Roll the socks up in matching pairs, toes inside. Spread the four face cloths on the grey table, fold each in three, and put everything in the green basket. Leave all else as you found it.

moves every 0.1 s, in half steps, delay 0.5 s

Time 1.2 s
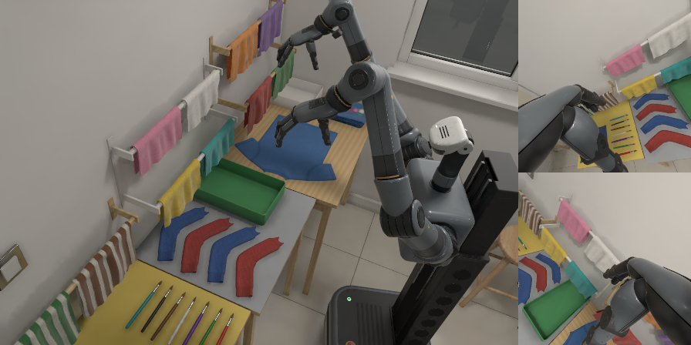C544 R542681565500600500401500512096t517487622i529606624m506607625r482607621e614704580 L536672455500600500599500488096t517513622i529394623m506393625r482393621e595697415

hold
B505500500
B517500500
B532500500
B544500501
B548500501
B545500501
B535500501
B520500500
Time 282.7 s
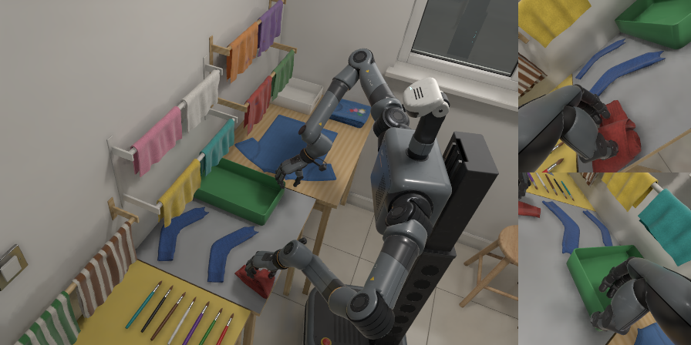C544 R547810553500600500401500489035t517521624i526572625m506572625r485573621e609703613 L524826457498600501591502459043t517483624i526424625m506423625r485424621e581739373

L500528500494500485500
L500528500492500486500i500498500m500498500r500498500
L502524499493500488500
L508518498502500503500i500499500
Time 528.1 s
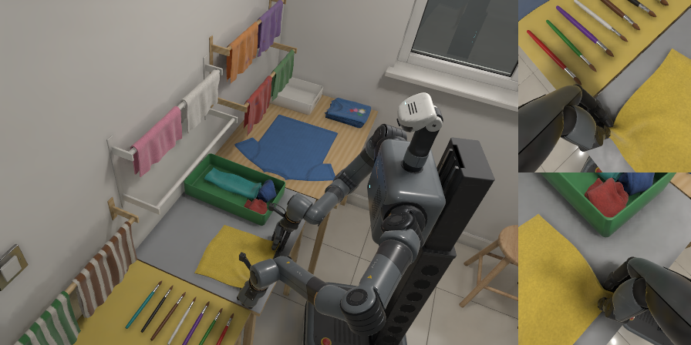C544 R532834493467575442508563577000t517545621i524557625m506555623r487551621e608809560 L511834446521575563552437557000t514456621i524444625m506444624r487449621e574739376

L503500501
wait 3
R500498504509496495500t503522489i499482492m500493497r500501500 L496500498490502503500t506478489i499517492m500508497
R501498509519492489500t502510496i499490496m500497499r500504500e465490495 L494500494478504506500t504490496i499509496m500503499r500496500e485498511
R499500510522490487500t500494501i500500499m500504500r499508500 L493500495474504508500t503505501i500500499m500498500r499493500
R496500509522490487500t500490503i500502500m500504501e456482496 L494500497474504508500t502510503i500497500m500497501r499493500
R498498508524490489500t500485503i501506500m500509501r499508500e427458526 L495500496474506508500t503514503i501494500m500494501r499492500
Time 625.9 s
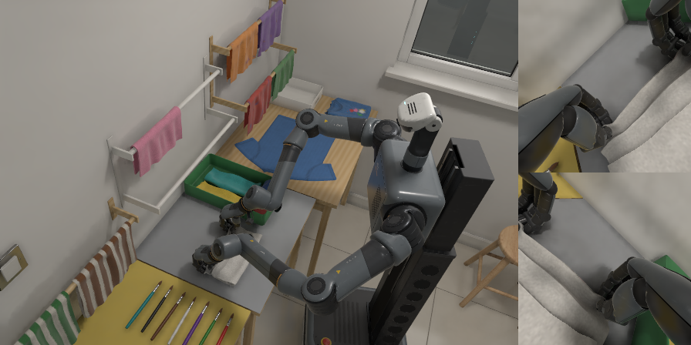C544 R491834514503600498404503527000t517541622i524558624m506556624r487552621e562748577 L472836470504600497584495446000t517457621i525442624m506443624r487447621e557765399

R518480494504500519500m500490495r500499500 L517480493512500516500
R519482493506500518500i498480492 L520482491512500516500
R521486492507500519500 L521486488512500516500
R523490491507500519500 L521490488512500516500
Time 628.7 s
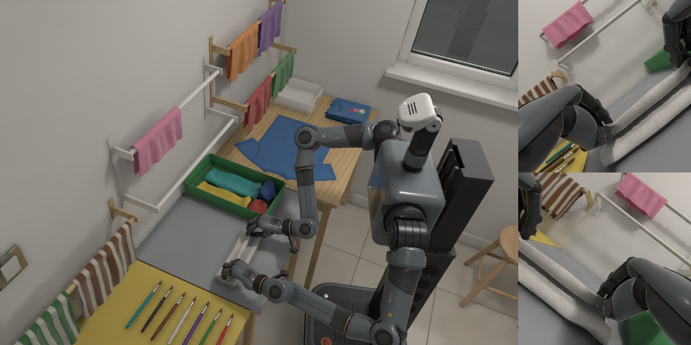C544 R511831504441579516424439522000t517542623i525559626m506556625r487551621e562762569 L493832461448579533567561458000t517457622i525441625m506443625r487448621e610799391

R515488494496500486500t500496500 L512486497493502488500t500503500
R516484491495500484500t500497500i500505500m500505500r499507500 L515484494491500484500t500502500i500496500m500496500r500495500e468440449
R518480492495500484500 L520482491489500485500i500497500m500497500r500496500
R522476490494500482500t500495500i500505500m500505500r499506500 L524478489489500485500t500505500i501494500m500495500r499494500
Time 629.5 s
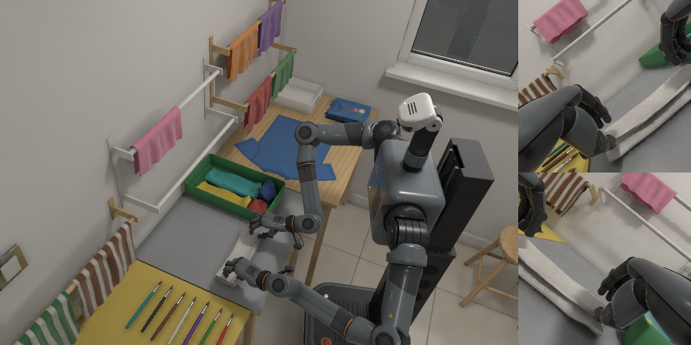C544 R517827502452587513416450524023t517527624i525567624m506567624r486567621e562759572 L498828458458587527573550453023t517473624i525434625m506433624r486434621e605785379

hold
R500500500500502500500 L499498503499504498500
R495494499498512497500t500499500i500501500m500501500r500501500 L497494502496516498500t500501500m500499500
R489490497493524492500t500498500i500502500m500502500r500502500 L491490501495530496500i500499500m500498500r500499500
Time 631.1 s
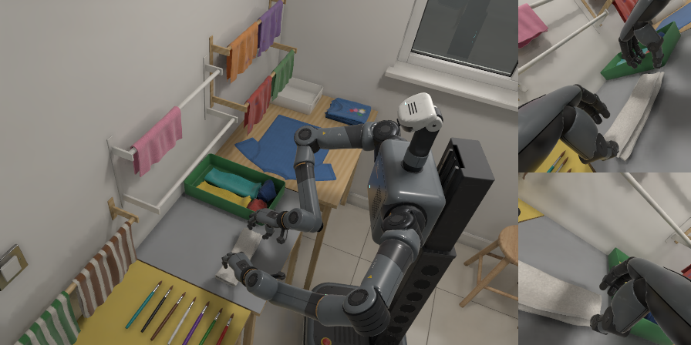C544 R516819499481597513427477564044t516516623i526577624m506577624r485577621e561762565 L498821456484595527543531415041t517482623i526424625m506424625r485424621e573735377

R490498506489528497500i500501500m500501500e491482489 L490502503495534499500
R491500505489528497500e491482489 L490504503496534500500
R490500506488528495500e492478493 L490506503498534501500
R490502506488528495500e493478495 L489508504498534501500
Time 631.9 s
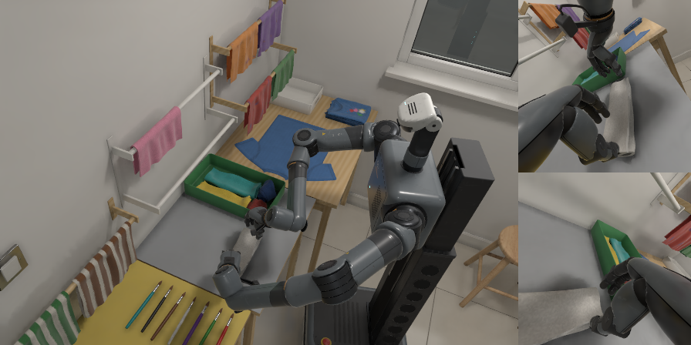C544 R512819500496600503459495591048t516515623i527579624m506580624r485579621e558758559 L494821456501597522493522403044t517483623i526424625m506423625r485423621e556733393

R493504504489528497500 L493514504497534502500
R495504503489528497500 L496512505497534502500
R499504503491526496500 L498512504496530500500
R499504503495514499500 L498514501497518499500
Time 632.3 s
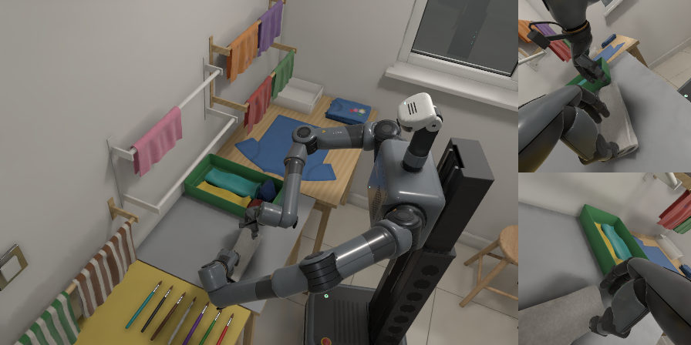C544 R510820501499600495480505598049t517514623i527579624m506580624r484580621e557754558 L492823457506598519468519407044t517484623i526423625m506423625r485423621e549738403

R500506500497504499500 L500518500
R500506500 L502520499
R502508499 L500520500
R501510502 L500522500
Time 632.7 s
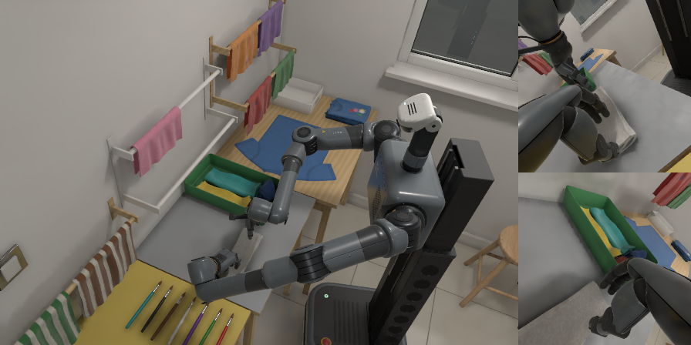C544 R509821502499599487502513599049t517513623i527579624m506580624r484580621e557757557 L491826457509599514445517418044t517484623i526423625m506423625r485423621e545745414

R501510502 L501524502
R500508500 L501524502
R499508498 L500524500
L500514500
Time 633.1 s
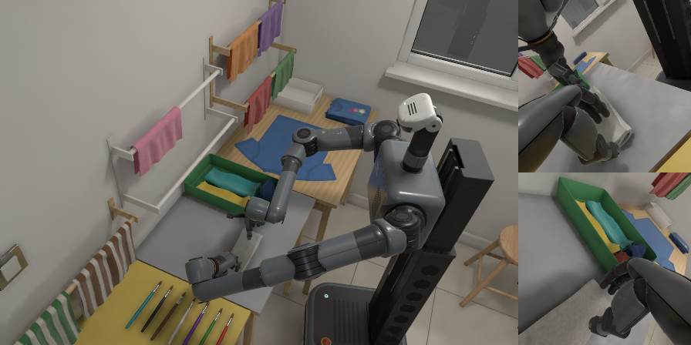C544 R509823502500599486503514599049t517513623i527579624m506580624r484580621e558757557 L491831457510599513443517419044t517484623i526423625m506423625r485423621e544749417

hold
Lm500499500
hold
R500500500 Lm500499500r500502500
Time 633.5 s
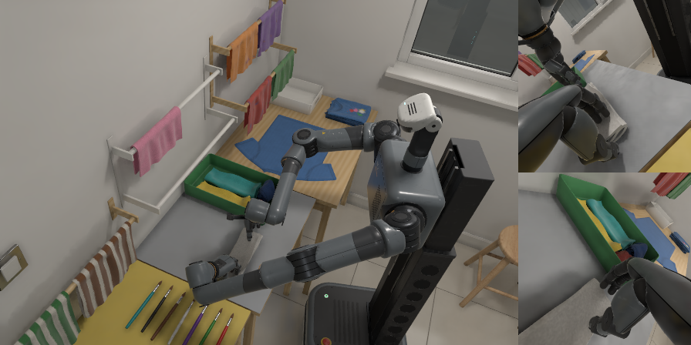C544 R509824502500599486503514599049t517513623i527579624m506580624r484580621e558758557 L491836457510599514443517419044t517484623i526423625m506423625r485423621e545754419

L498504497t500495500i500503500m500502500r500505500
L497506495502498499500t501489499i500506500m500503500
L499506494t501480496i499512498m500506499r500504500
L500504496503500498500t501480496i499512498m500507499r500503500
L497502495t501483496i499512498m500508499r500505500
L497504495502500499500t501489497i499509498m500508499r501506500
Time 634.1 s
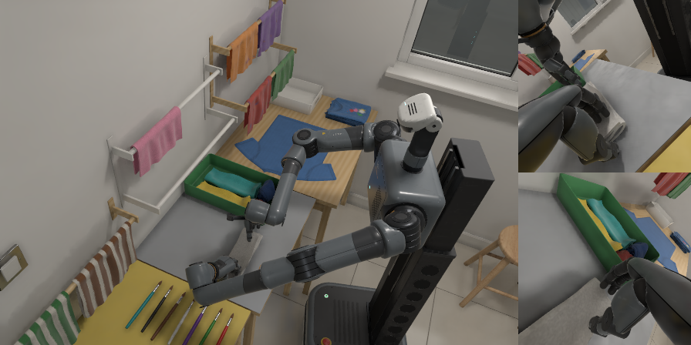C544 R509824502500599486503514599049t517513623i527579624m506580624r484580621e558759557 L491836457510599514444517419042t517481623i526423625m506423624r485426621e545755419

Lt500495499r501506500
L498504497502498499500t500499500i500504499m500505499r500505500
L497504495t500502501i500503500m500504500r500504500
L497504495501500497500t500500501i500504500m500504500r500503500
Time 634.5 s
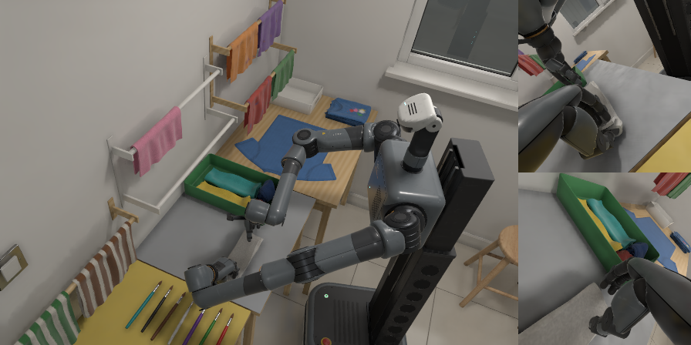C544 R509824502500599486503514599049t517513623i527579624m506580624r484580621e558759557 L490836456511598516444519419011t518461620i525435623m506431624r485431621e545757420

L500504496501500497500r500503500
L500506496t500494499i499506499m500505499r500503500
Lt501488495i499510497m500507498r500503500
L500506496t502484493i499513496m500509497r500503500
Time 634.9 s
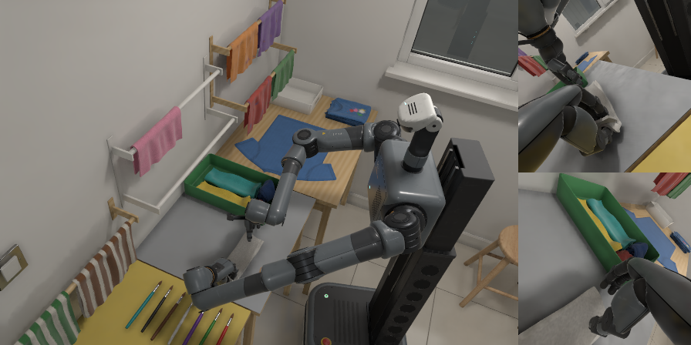C544 R509824502500599486503514599049t517513623i527579624m506580624r484580621e558759557 L490836455511598517445521419008t518460620i525437623m506433623r486436621e545759421

L500506496498498501500t503481491i499515495m500510497
L498506497t503481491r500503500
Lt503480491i499515495m500510497
L501508497497500502500i499516494r500503499
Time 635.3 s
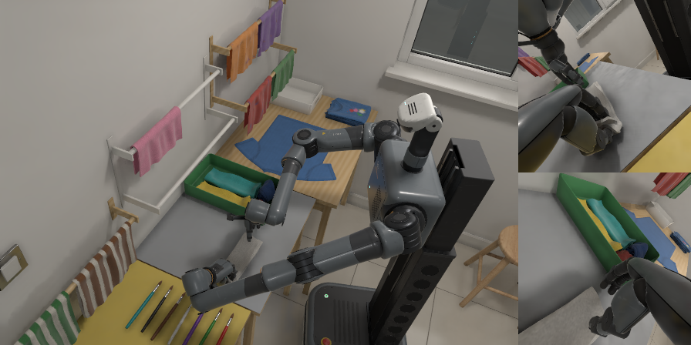C544 R509824502500599486503514599049t517513623i527579624m506580624r484580621e558759557 L490836455512598518445522419006t518459620i525438624m506435624r486438621e546763423

Lt503479490m500510496
L500508496i499517494m500511496r500503499
Lt503479490
hold
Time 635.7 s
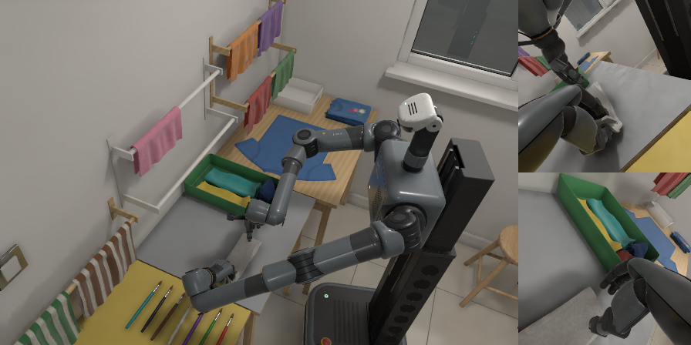C544 R509824502500599486503514599049t517513623i527579624m506580624r484580621e558759557 L489836455512598518446522419003t518458620i525440624m506437624r486440622e546762422

Lt503478489m500511496r500502500
Li499518493r500503500
R500504500
R502512496 Lm500511496
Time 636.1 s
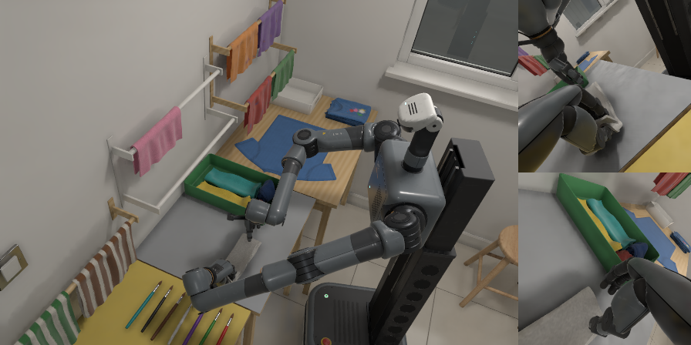C544 R509824502499599486503514599049t517513623i527579624m506580624r484580621e558759557 L489836454511598517445521419002t518458620i525440624m506438624r486442621e546761421

R504518495 Lt503477489
R504522495 Lm500511496
R502526496
R501528497
R499526498
R497528499
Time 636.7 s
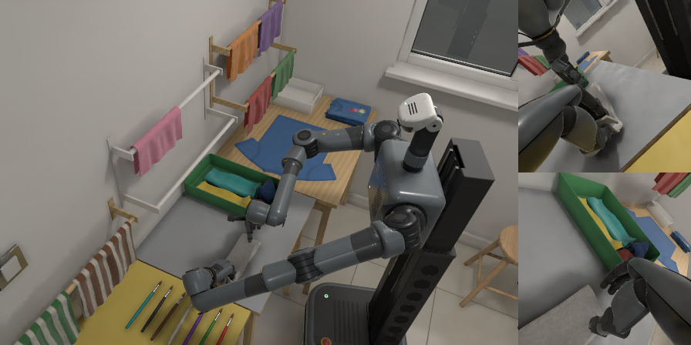C544 R510827501499599486503514599049t517513623i527579624m506580624r484580621e558760557 L489836455511598518445521419002t518458620i525440624m506438625r487443622e546761421

R497528499e500502493
R499516498e500500496
R500504500
hold
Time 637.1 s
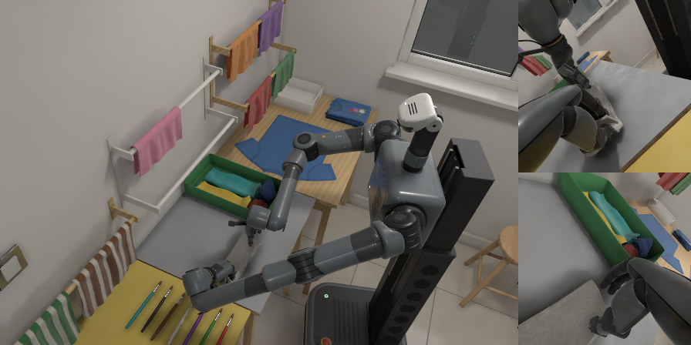C544 R510832501500599486503514599049t517513623i527579624m506580624r484580621e559762555 L489836454511598518445521419002t518458621i525440624m506438625r487443622e546761421

hold
R498502497t500501500r500497500
R497502495497500499500t500509500i500496500m500498500r501494500
R498502492496500500500t501520497i499490499m500495499
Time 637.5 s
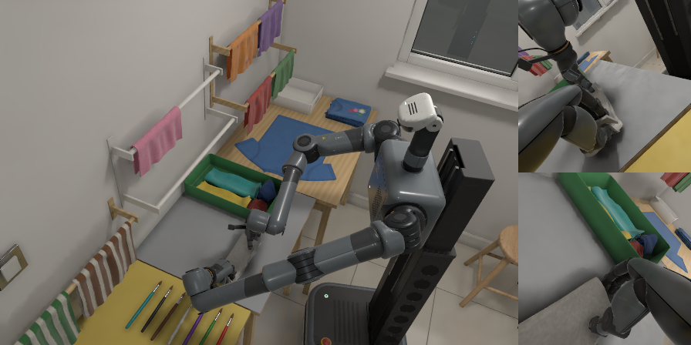C544 R510836501500599486503514599049t517513623i527579624m506580624r484580621e559763554 L489836454511598518445521419002t518458621i525440624m506438625r487443622e546761421

R499502494496500500500t502531492i499483497m500491498r500496500
R497502495t503532490i499481496m500488497r500496500
R498502497497500499500i499485497m500489498r501494500
R497502495496500500500t501510497m500491499r501492500 Lm500512496
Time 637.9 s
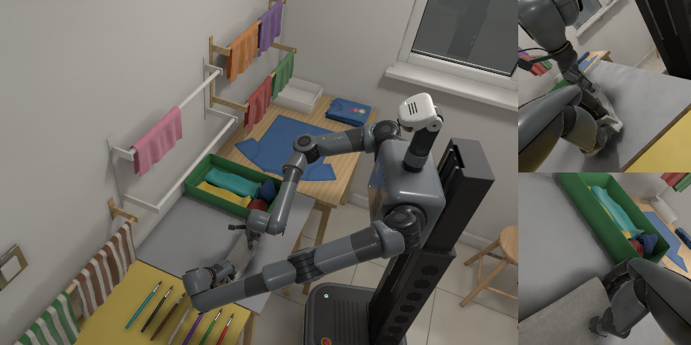C544 R510836500500599485503515599048t517515624i526579624m506580624r485578621e559763554 L489836454511598518445521419002t518458621i525440624m506438625r487443622e546761421

R498502497t500503500i500494499m500495500r501492500
R498502497497500499500t500501501i500495500m500497501r501494500
R498502497496500500500t500500502m500497501r500495500 Lt503476488i498519493r500502499
R498502497496500500500t499499501r500496500
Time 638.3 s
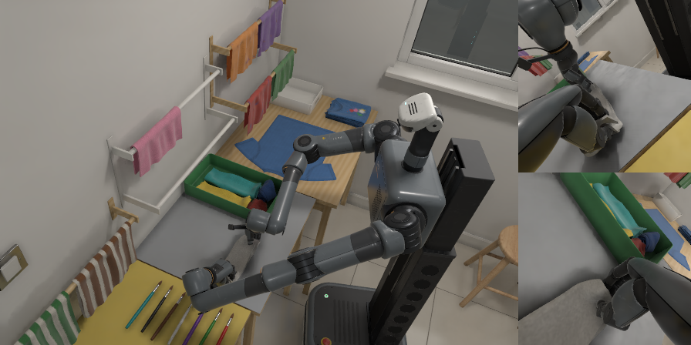C544 R510836499500598481503519598004t519544617i525562622m506567622r485570621e559763554 L489836454511598518445521419002t518458621i525440624m506438625r487443622e546761421

Rt500502500i500494498m500496499r500496500 Lm500512495
Rt500504499i499493498m500495499r500496500 Lr500503499
R498504497t500506498i499492498
R498504497502500499500t502516494i499487496m500493498
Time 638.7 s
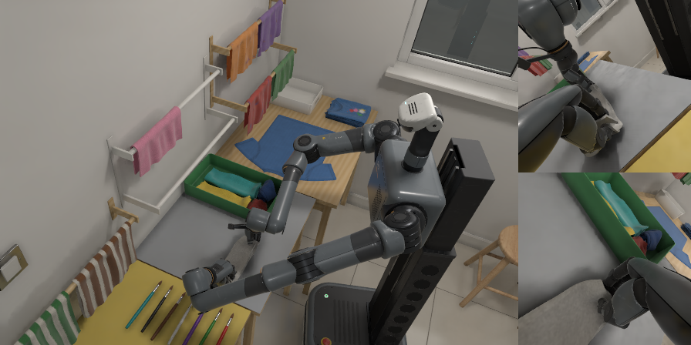C544 R510836498499598479504521598004t519542619i525562624m506564624r486563621e559764555 L489836455511598518445521419002t517458621i525440624m506439625r487444622e546761421

Rt502519492i499485494m500492497
R499502498503500501500t502520491i499484494m500492497r500499500
R499502498504500500500t502520490i499483493m500491497r500498500
hold
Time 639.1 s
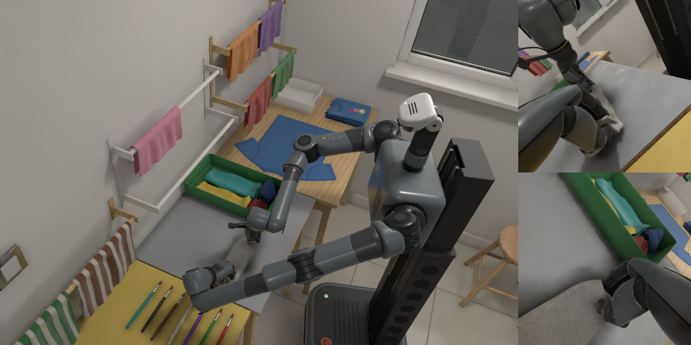C544 R510836498499598478503522597003t518542620i525561624m506562624r486559621e559764556 L489836455511598518445521419002t517458621i525440625m506439625r487445621e546761421

Rt502520490i498482493r500498500
R497504499502500499500
Rt502521490i498481493m500491496
Rr500499500
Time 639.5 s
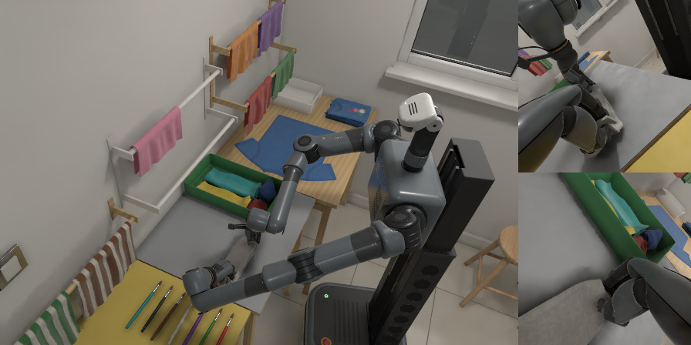C544 R510836498499598480503520598001t518543620i525561624m506560624r486558621e559764554 L489836455511598518445521419002t517458621i525440625m506439625r487445621e546761421

hold
R498500501i498480492m500491496r500499500 L501508497
R498488501504500500500 L499494498497500499500
R497474502509502499500t502522489 L499478498496500500500
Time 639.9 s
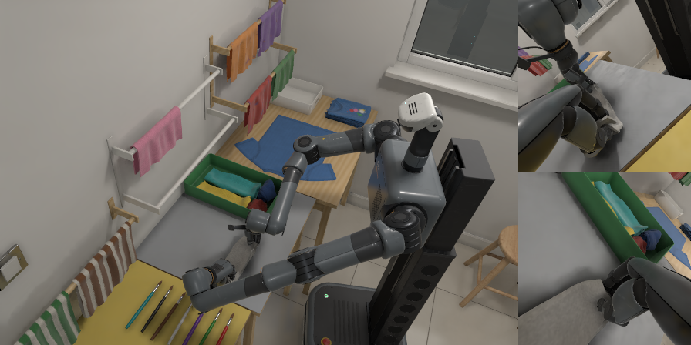C544 R510836498500598481504519598000t518543620i525561625m506560624r487556621e559764553 L489836455511598518445521419002t517458621i525440625m506439625r487445621e546761421

R497466502509504499500 L500466500r500502500
R498464501509504499500 L503460501498502501500t504475488i498519492
R499464503512502500500m500491496r500499500e492476486 L503460501m500511495
R499468503509502499500e490472487 L501464502498500501500
R498480501506502499500e493476492 L501478502
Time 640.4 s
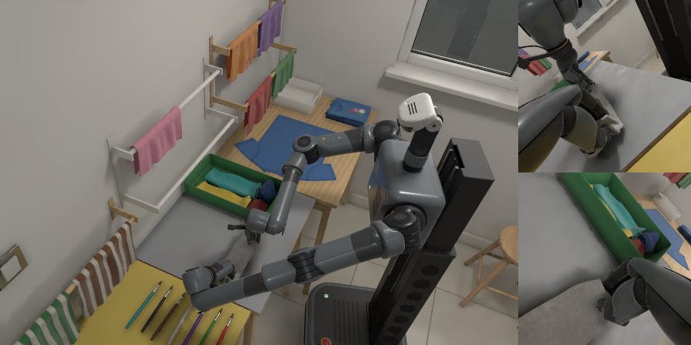C544 R509833498500599484504516599000t518543620i525561625m506559624r487555621e559762553 L489834454511598516446519418001t517458621i525441625m506440625r487446621e545756419

Lt503474487m500512495
L500500500
hold
Lr500501500
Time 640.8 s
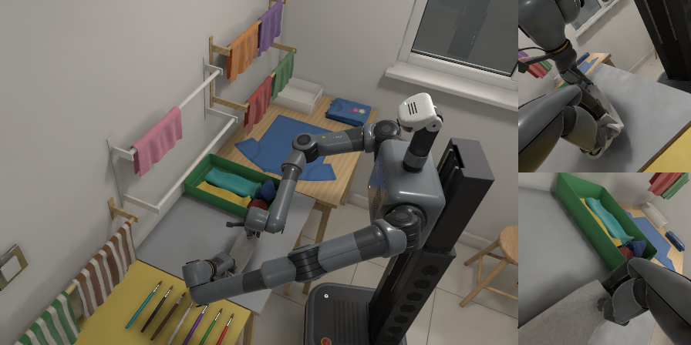C544 R509825498499600491506509599000t518544620i525561625m506559624r487554621e557758551 L489825454510598515445518418001t518458621i525441625m506440625r487447621e545747415

hold
R499494503500498500500 L501496502500498500500
R490474522500490500500e495468524 L510478513500488500500
R480452542498484501500e491434540 L518458524500478500500
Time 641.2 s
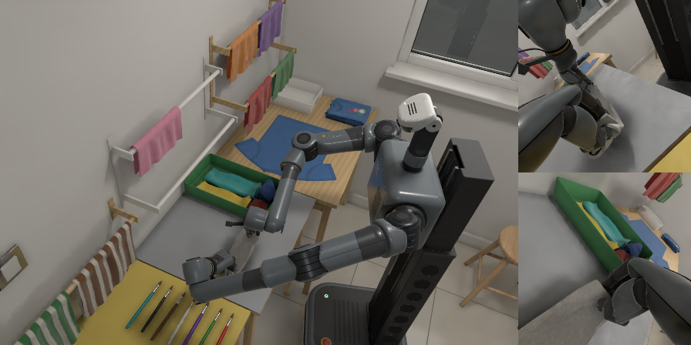C544 R509824499500600493507507599000t518544620i525561625m506559624r487554621e556756550 L489825455510598514445518418001t517458621i525441625m506440625r487447621e545747415

R480446549498480501500e494428545 L524448533500472500500
R482450549500478500500e502444547 L527452538500470500500
R481460550502478499500e506462547 L528460540500470500500e529458451
R481470550500480500500 L526468541501472502500e527470459
R482478552500478500500 L528476544503474501500
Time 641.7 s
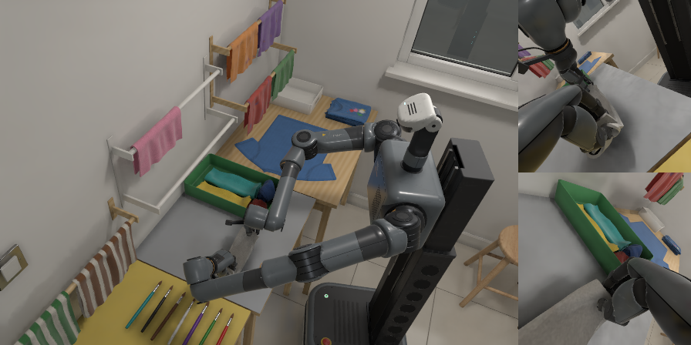C544 R507821502500600493502507600000t518544620i525561625m506559624r487554621e555749555 L490822456509598515450518415001t517458621i525441625m506440625r487448621e546739409

R483484551503476501500 L528480548504474500500
R485488555503476501500 L530484552506476499500
R487488554503476501500 L531486554506476499500
R488492555503474501500 L532486555504474500500
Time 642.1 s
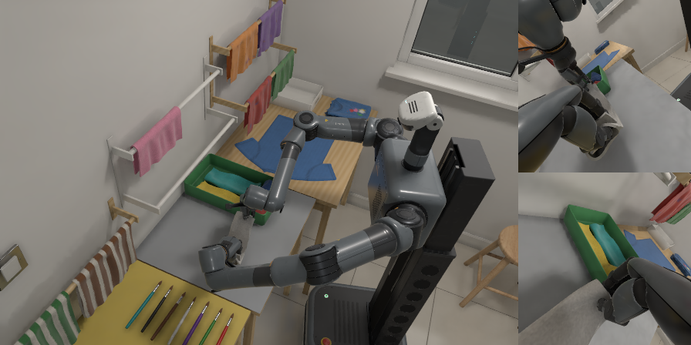C544 R502810514501600492484508598000t518544620i525561625m506559624r487554621e557740565 L497811466505599516473517405001t517458621i525441625m506440625r487448621e552729399

R488494555501474502500 L531488558504476500500
R490496554501476502500 L532492560504476500500
R489498553503476501500 L532496560506476499500
R488500551503476501500 L531498561507476500500
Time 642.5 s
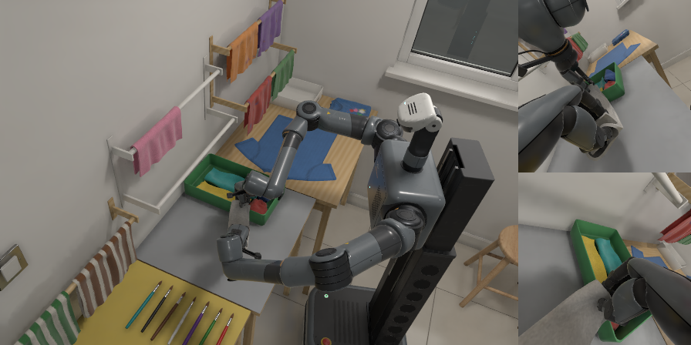C544 R499807526502600494466506594000t518544620i525561625m506559624r487554621e560736576 L503808478502598520492520402001t516458621i525441625m506440625r487448621e555726395

R490500550502476503500 L531500561506476503500
R490502550503478505500 L529500562506476503500
R490504550503478505500 L528500565506476503500
R491506549504476502500 L527500567506478503500
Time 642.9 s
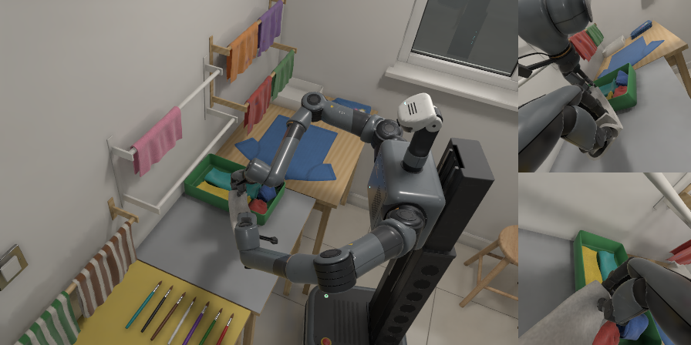C544 R497806537502600496450504587000t518544620i525561625m506559624r487554621e566734586 L509806489499597523508523403001t516458621i525441625m506440625r487448621e556725394

R490506547504476502500 L527500567506478503500
R489504545502476503500 L526500568506476503500
R490506547502478503500 L523502568506476503500
R490508547503478505500 L526502568506476503500
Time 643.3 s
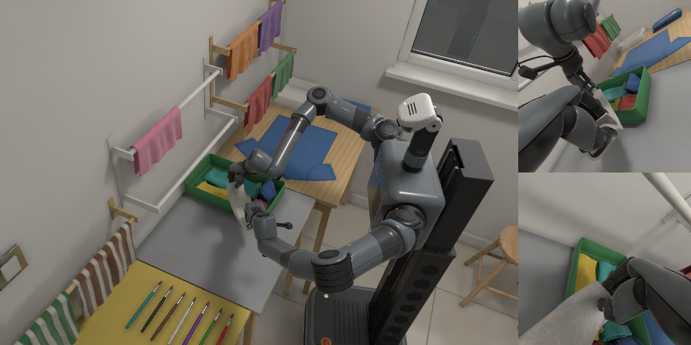C544 R493806549499600499433501575000t518544620i525561625m506559624r487554621e573733594 L516806505492596527528528408001t515458621i525442625m506440625r487447621e554728396

R488506544503476505500 L523500568506478503500
R488506544503476505500e525494520 L522500570506478503500e472532567
R488510544503478505500e524494518 L524504574505476504500e474534580
R488512544501478506500 L522506578506478506500e479536588
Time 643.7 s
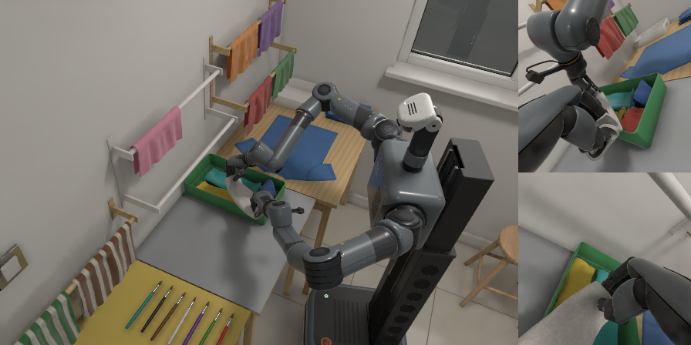C544 R491807558498600501422498563000t518544620i525561625m506559624r487554621e579733600 L520806518486595529541532415000t515458621i524442624m506440625r487447621e549734404

R489514545501478506500 L518510580506478506500
R488516544501478506500 L516510579505478504500
R486516540501478506500 L511512575505478504500
R482514533501478506500 L504514562504478507500e507534584
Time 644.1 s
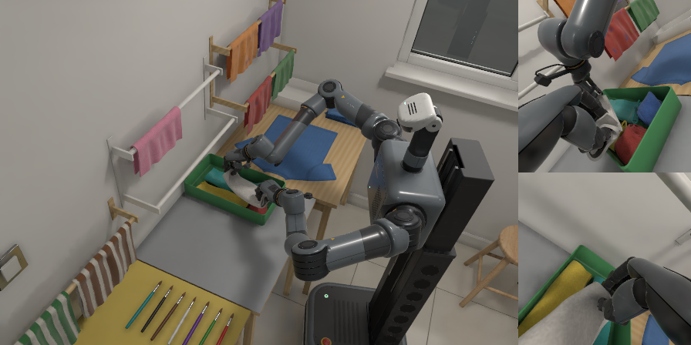C544 R489809568494600503412494548000t518544620i525561625m506559624r487554621e585732605 L525806533478593530555537425000t514458621i524442624m506440626r487447621e543742418

R478516529501478506500m500491497 L498512552504478507500m500513494e511526575
R472514523501484506500 L488512544505484504500e511522556
R466516522501492506500i498479492 L481514539504492502500
R464516521501494506500t502522489r500499500 L472516535502494503500
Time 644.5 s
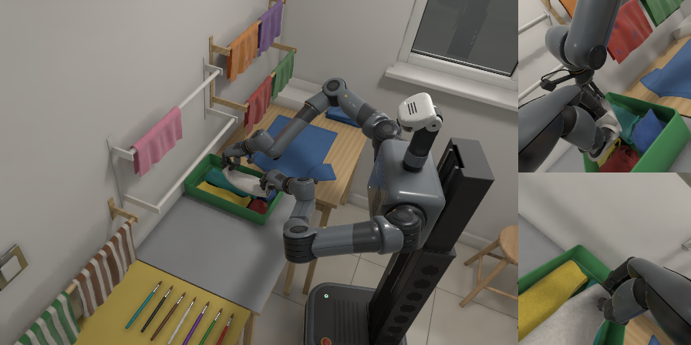C544 R486813577490599503406489532000t518544620i525561625m506558624r487554621e590733608 L528807550470591529566542437000t514458621i524442624m506440626r487447621e542751437

R461514520501494506500 L468516532503494505500
R461514520502496508500i498479491m500491496 L469516530503496505500
R465514516501496509500t502523489 L471516526502496503500i499518492
R469512514r500499500 L472516519e509506523
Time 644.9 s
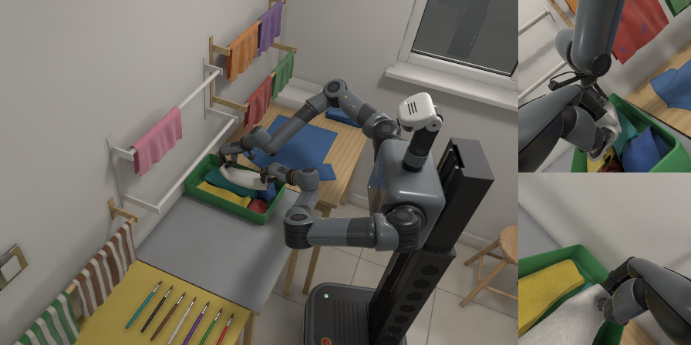C544 R479817584485599502403485518000t519544620i525561625m506557624r487554621e589737608 L525811562463589527572546449000t514457621i524442624m506439626r487447621e544755450

R471512514i498478491 L474516515e506502515
R472510512 L475516512e506506515
R475508510t502523488 L478516510e507508512
R485504506m500490495 L490508506e504504507
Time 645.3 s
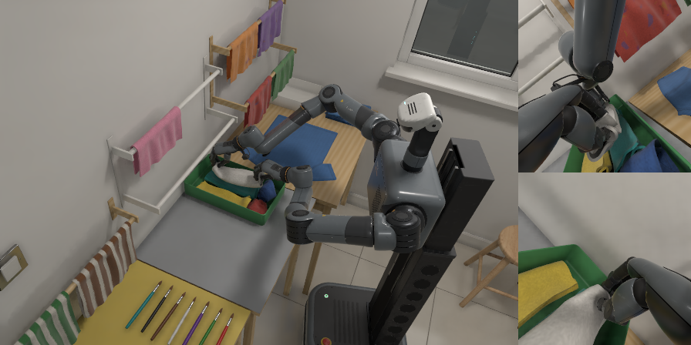C544 R471820588480598502403480514000t519544620i525561625m506557624r487553621e585742605 L517814568458587527573549453000t514457621i524442624m506439626r487447621e546759457

Rt503524488 L499502503e501500502
hold
hold
hold
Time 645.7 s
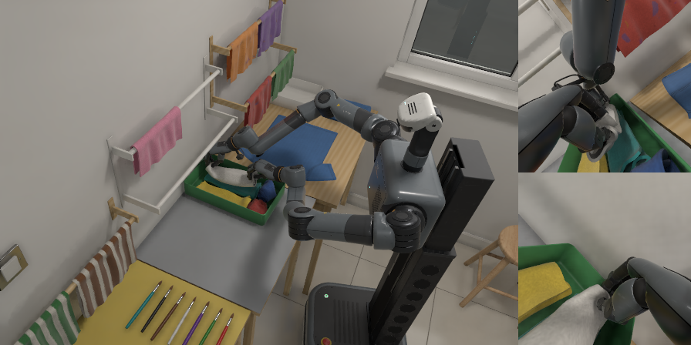C544 R465822591479598502403479514000t519544621i525561626m506557624r487552621e580744601 L511817571458587527573550454000t514457621i524443624m506439626r487447621e548760460

Rr500499500
R500502500 L501502502
R502508499 L503510501
R501514497 L503518501499500498500
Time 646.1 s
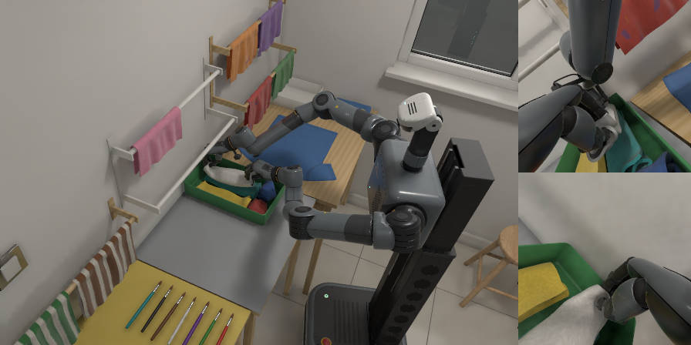C544 R465822591479598502403479514000t519544621i525561626m506557624r487552621e580745601 L511817571458587527573550454000t514457621i524443624m506439626r487447621e548760461

R501516497501498497500 L502522499498502497500
R501516497 L502524499498502497500
R502516496 L500522500
R502516496 L503520501498500497500
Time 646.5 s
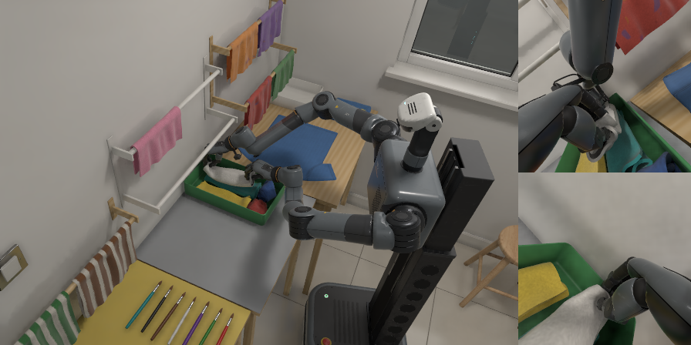C544 R465823591479598502403479514000t519544621i525561626m506557624r487551621e580745601 L511818571458587527573550454000t514457621i524443624m506439626r487447621e548761461

R502510499 L502512499
L500504500
hold
hold
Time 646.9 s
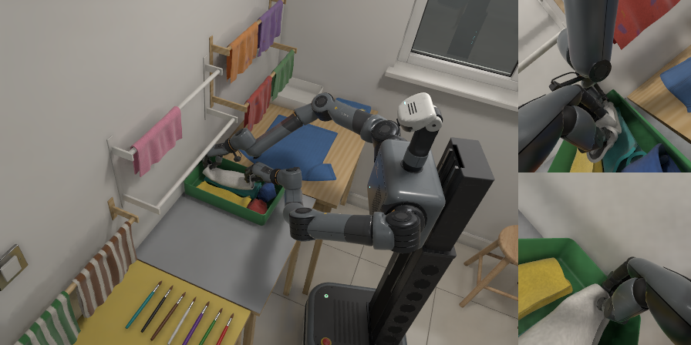C544 R465827591481598502403480513000t519544621i525561626m506557624r487551621e579747600 L511822571460588526574548453000t513457621i524443624m506439626r487447621e549763462

R502500499 L502500499500502500500t507475488
Rt501516493i499482493m500493497r500502500 L502498499t506482493i499513495m500510496r500499500
R502498499t499500500i499493497m500500499r499507500 L503496498t504499500i500502499m500503498r499493500
R502496499t498491503i500498499m500502500 L505494497500502500500t503508502i500498500m500501499
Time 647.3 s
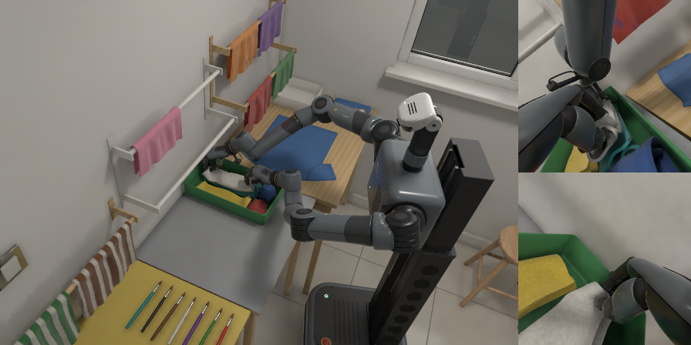C544 R465828590480598502403480513000t519544621i525561626m506557624r487551621e579748600 L511825571461588526575547453000t513457621i524443624m506439626r487447621e550764462

R502496499499500503500t498483503i500504499m500508500r499509500 L505492497t503515502i501491500m500495498r499490500
R502494499t499488502i500501499m500503500r500504500 L507488496t503510502i500497500m500499499r500497500e494486497
R500486500501500506500t500488501i501507500m500507500r499508500 L509476492501500502500t501511501i501493500m500494499r499493500
R497474499503500512500t500498500i500501500m500501500r500503500 L514462488t500503500i500498500m500498500r500497500
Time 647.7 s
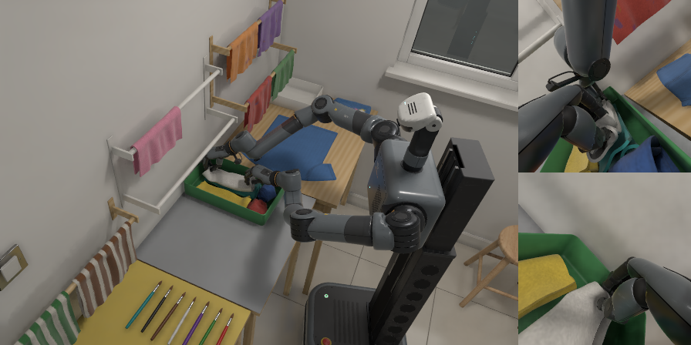C544 R465828590480598502403480513000t519544621i525561626m506558625r487553621e579748600 L511824571461588526574547452001t514458621i524442625m506439626r487446621e550764461

R499468498501500513500t500496500i501506501m500505500r499507500 L518454480501500502500t499507500i501493500m500493500r499491500
R499464498501500513500t500499500i500502500m500502500r500503500 L521448476m500494501
R501470497502502511500t500497500i500504500m500504500r500504500 L519454473499498503500e485474474
R504478495502502511500t500499500i500501500m500501500e515500510 L516464468499494503500t500502500i500498500m500498500e487476478
